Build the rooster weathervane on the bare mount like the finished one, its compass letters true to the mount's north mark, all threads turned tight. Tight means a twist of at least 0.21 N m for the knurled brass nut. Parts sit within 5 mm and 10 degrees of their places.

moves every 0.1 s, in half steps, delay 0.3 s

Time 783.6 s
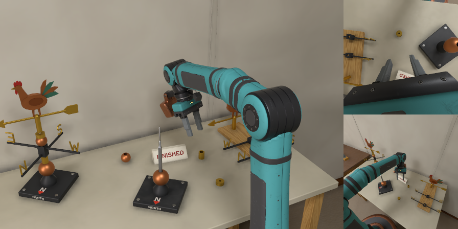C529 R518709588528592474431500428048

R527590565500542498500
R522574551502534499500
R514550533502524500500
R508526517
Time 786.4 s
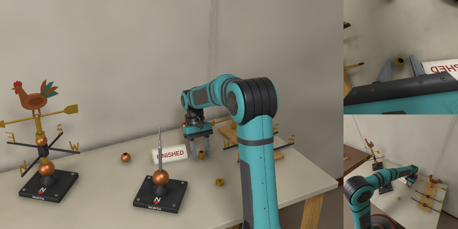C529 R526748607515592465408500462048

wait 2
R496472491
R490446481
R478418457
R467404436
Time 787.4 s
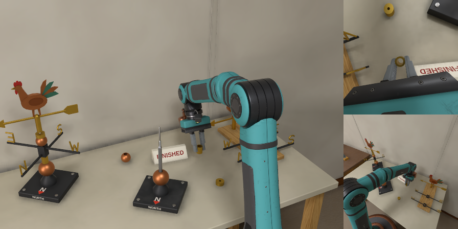C529 R522736601515592465408500461023

R455382427498536500500
R457378433498544500500
R459380442498548500500
R461384449500550502500
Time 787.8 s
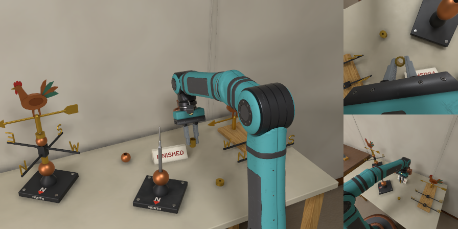C529 R514719587511593464404501471023

R464390456500550502500
R467396459500550502500
R468402457500550500500
R464408454500550500500
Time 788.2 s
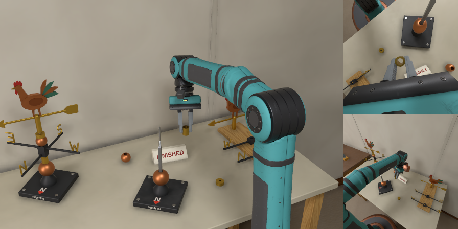C529 R508700578502593462400501497023

R461416449498550500500
R458424446498550500500
R456434439500550502500
R451444432500548502500
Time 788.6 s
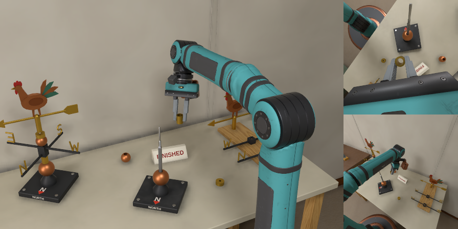C529 R502684571491593463403500525023

R447460423500548502500
R444476418500546500500
R451490424500540500500
R460500436500530500500
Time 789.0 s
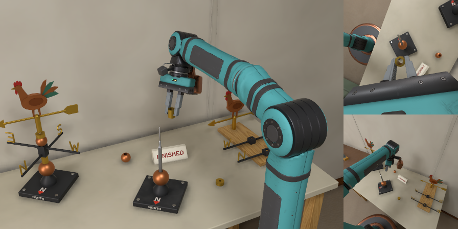C529 R495674562481592467414500551023

R475500459500520502500
hold
R496498491
hold
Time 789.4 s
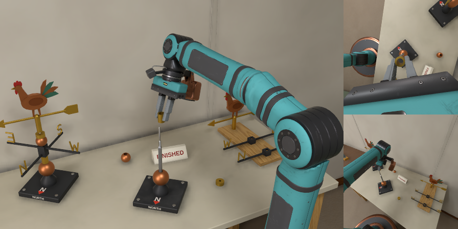C529 R487673550475593472427501568023

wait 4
R502498499
hold
hold
R502512499
R500526500
R500536500
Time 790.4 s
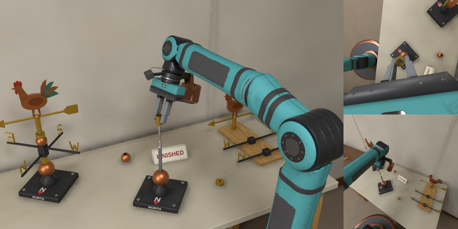C529 R486673548473592472429500570023

R500538498
R502540499
R502544499
R502560499
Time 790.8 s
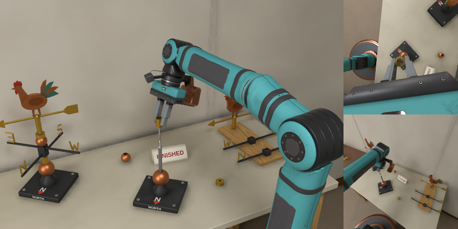C529 R486676549473592472429500570023

R500578498
R500598498
R500610498
R502616499
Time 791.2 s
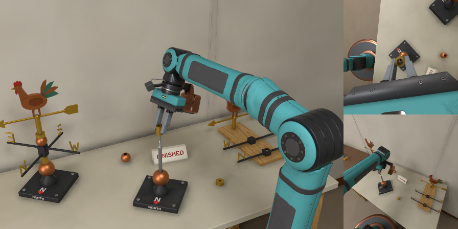C529 R486683549473592472429500570023

R502612499
R502592499
R500570498
R500552498
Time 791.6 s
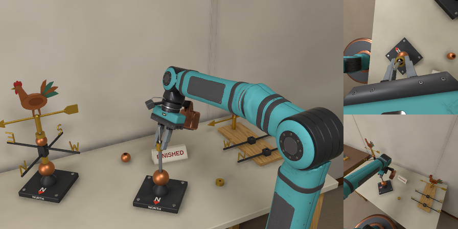C529 R486701549473592472429500570023

R500542498
R502534499
R502530499
R502520499
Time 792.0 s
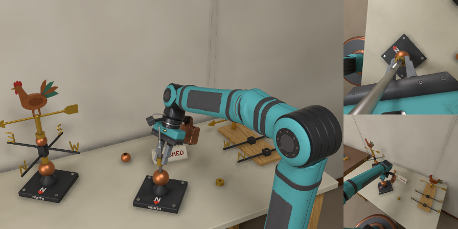C529 R486715549473592472429500570023

hold
R500502498
hold
hold
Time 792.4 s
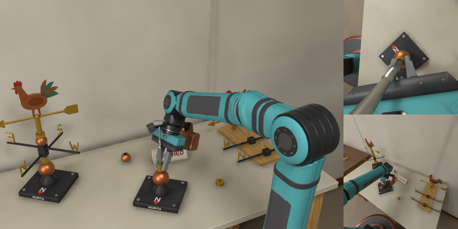C529 R486720549473592472429500570023

R500498498500500500525
hold
hold
hold
R502490499
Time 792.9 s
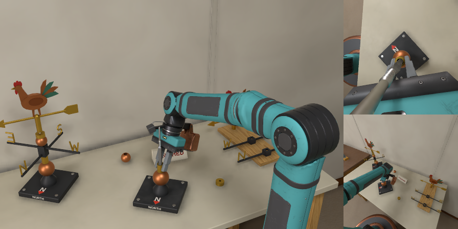C529 R486721549473592472429500570026

R504476501
R513462505
R528456513502502499500
R551454525502504499500
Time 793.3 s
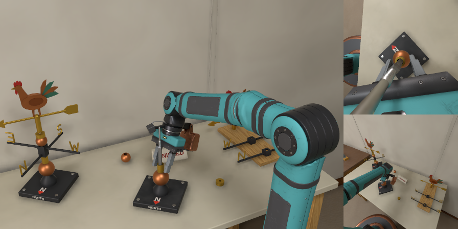C529 R486720549473592472429500570048

R578456540503506497500
R600462554503508497500
R614470562503508497500
R624484566503508495503
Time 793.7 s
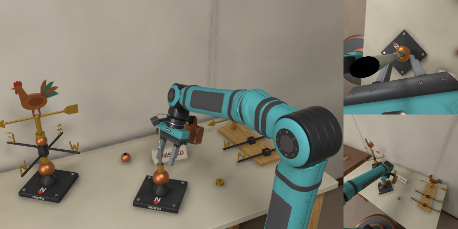C529 R491714551473593474430500571048

R627496567505508495500
R629508568505510495500
R627518567506510493500
R627528567504510493500
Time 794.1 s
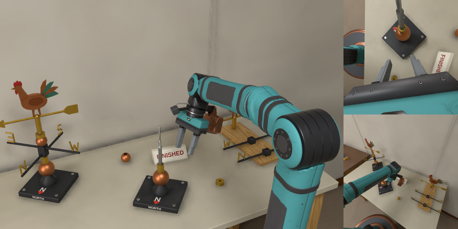C529 R506709560474593476432500574051

R625534567504510493500
R625538567504508493500
R624538566504510493500
R624538566506510493500
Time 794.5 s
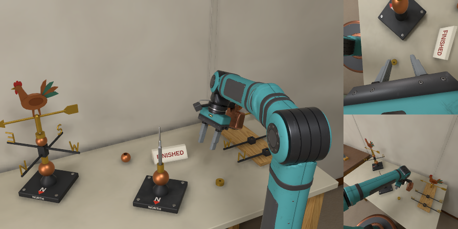C529 R529712573475595480437500578051

R625538567506510493500
R625538567506510493500
R625536569504510493500
R624534571504510493500
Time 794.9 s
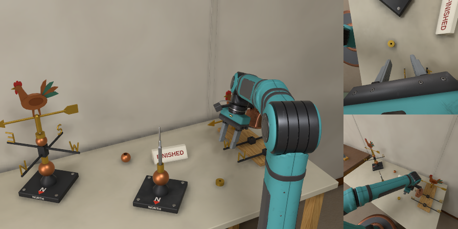C529 R549719584477596483441500581051

R624532571504510493500
R625530569504512493500
R621526568504512493500
R608524560504510493500
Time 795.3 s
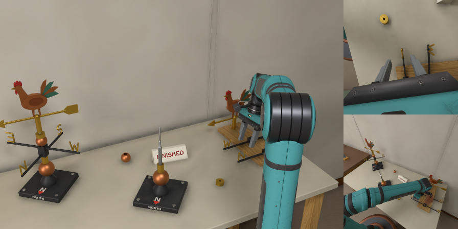C529 R566724594478597486445500584051

R589518549503508495500
R562512534503506495500
R535506517
hold
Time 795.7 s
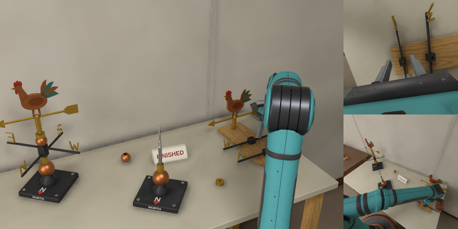C529 R588729606481598489451500587051

hold
hold
hold
R502514499
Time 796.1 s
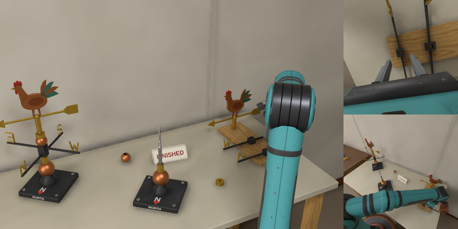C529 R594730609483598490453500588051

R504532499
R504552499
R503562497
R501558496
R500548498
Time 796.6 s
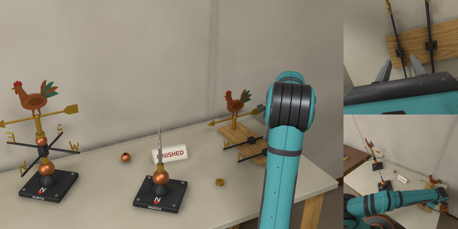C529 R594733609483598491453500588051

R500528498
hold
R500502498
hold
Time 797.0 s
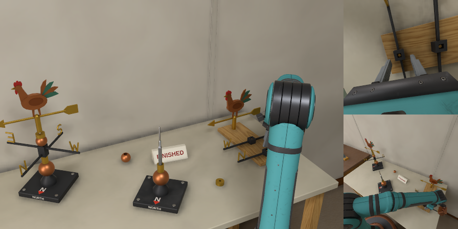C529 R594743609483598490453500588051

R500498498500500500460
R500498498500500500460
R500498498500500500460
hold
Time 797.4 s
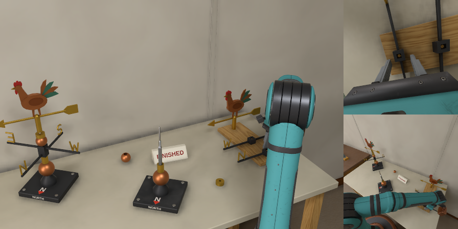C529 R595744609483598491453500588050

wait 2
R499474498
R499450498
R493416494502498500500
R485396488
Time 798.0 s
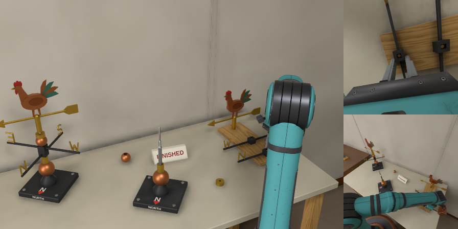C529 R595744609483598490453500588026

R461392474500494500500
R436396461500490500500
R412408447500486500500
R398418439500484502500
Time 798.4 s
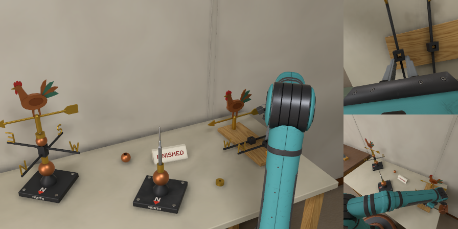C529 R593732609483598491453500588026

R393424434500484502500
R391426433500484502500
R389426433500482502500
R387428434500480502500
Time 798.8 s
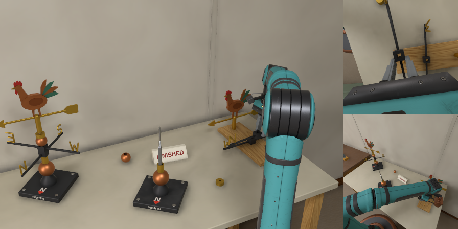C529 R579717601484598490446500584026

R386428436500478502500
R386430438500478500500
R384430438500476500500
R383430440500474502500
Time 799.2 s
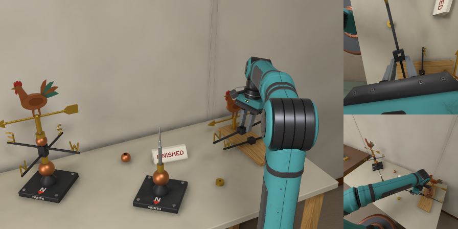C529 R562706590485598488438500578026

R383430440500470502500
R383430441500470502500
R380430443500468502500
R380432443498468501500
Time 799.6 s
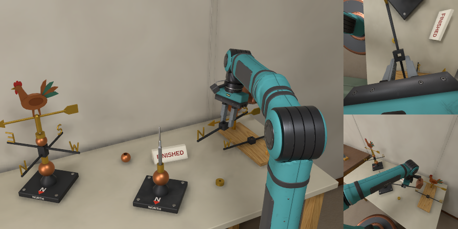C529 R543695581487598486428500569026

R380434443498466501500
R380438443498466501500
R377442440500466502500
R377448440500466502500
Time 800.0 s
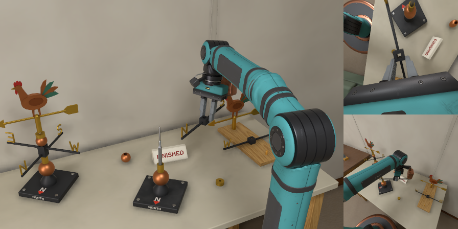C529 R526685573489598484418500557026

R376458436500468502500
R382470435500470502500
R399484442500476502500
R423496452500482502500
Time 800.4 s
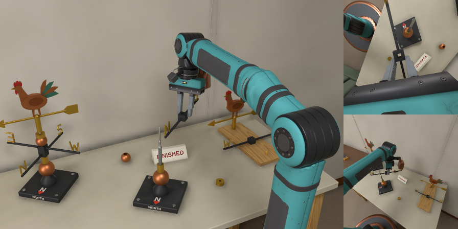C529 R507676564493598482408500540026

R454502470
R477502484
hold
hold
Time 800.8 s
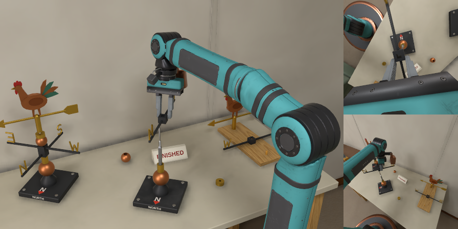C529 R489673553495598481403500526026

hold
R500512498
R500526500498500500500
R500540500
R500548500
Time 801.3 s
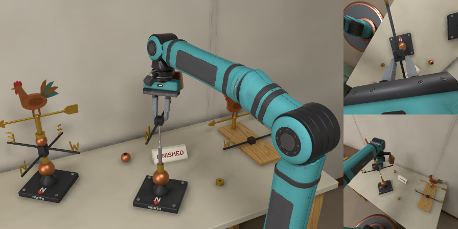C529 R487673552495598481403500525026

R500556498
R501564496
R500562498
R502554499
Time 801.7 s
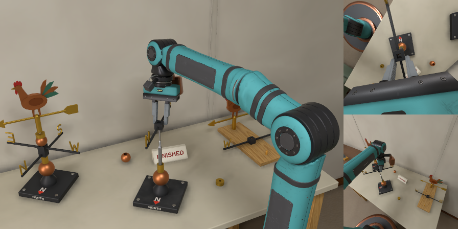C529 R487679553495598480403500525026

R502546499
R502542499
R500540498
R500544498
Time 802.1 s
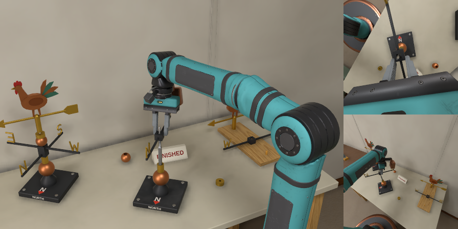C529 R487689552495598480403500525026

R500556498
R502572499
R500574498
R500566498
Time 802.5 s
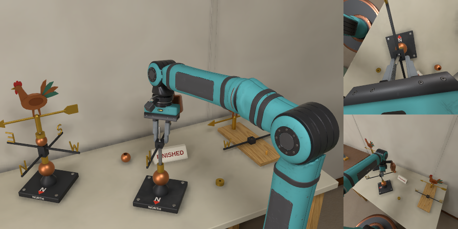C529 R487696552495598480403500525026

R500552498
R502540499
R502526499
hold
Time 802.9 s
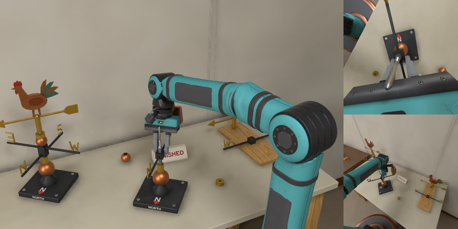C529 R487708552495598480403500525026

hold
hold
R500498498500500500525
hold
